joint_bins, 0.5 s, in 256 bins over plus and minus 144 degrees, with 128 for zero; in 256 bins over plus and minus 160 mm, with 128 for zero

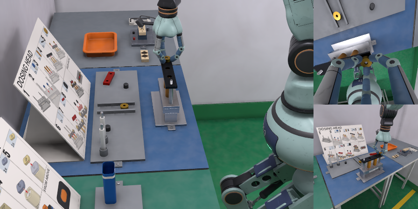R joints 20 6 112 5 52 111, 376 -135 150, 0 0 -100, -69 -73 0, 20, tips 0 -18 146, 18 7 146, -14 11 146. Torso joints 202. Camera 457 1102 811, -3 -82 -56, -100 3 1

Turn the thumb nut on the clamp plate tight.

128 128 128 128 128 134 10 128 129 127 126 129 127 127 127 128 128
